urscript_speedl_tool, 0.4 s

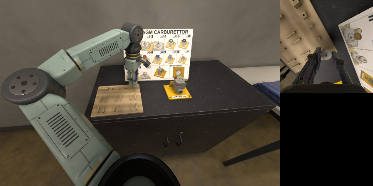R -31 365 460, 0 100 0, 41 0 91, 32. Camera 423, 0 71 71, 100 0 0

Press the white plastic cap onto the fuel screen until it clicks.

speedl(in_tool([-0.112, 0.038, -0.130, -0.01, 0.00, 0.19]), a=5)
rq_move(210)
